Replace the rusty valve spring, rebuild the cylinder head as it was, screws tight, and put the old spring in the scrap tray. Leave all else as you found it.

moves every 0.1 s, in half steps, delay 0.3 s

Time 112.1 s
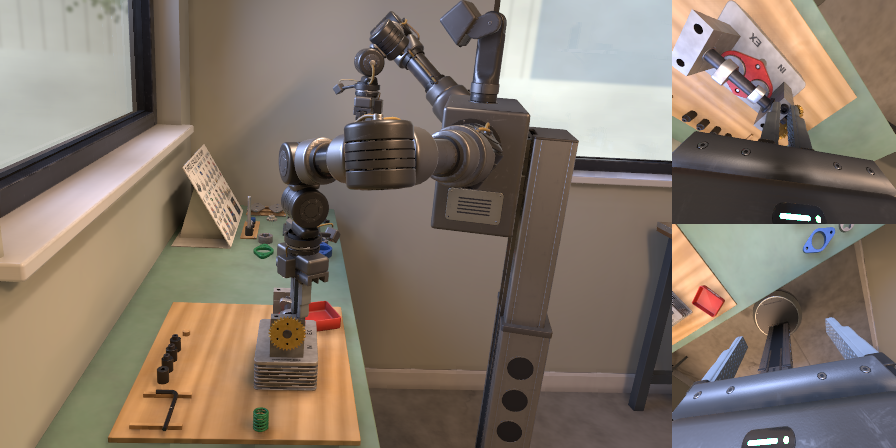C518 R520569650500600500522500598110e539495710 L486628503500600500564500423012e514540453

L500500500500366500500e500496500
L500500498500366500500
L502500498500366500500
L502500500500364500500
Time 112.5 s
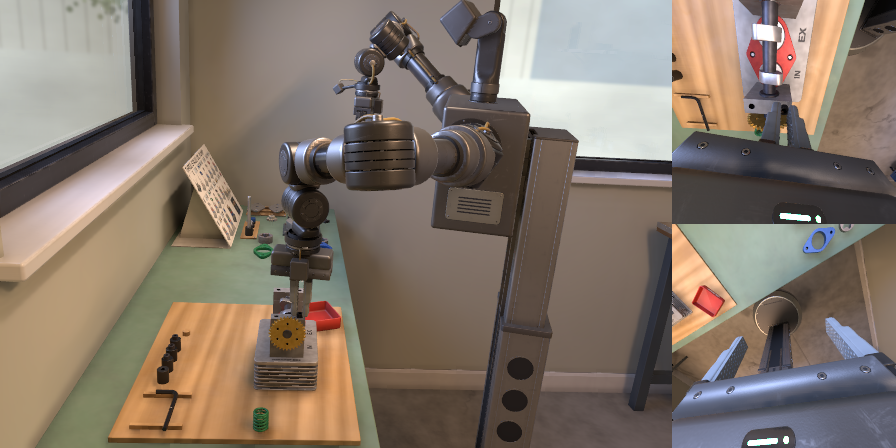C518 R520569650500600500522500598110e539495710 L486628503500600500600500501011e514540453

L502500500500366500500e500496498
L502500500500366500500
L502500500500368500500
L502500500500366498500
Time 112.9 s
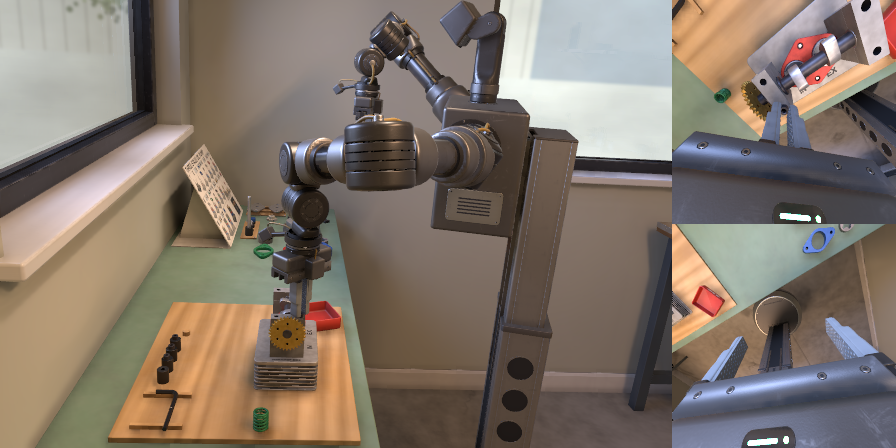C518 R520569650500600500522500598110e539495710 L486628503500600500562500578011e514540453

L502500500500366498500e500496498
L502500500502364500500
L502500500500366500500
L502500500500366500500
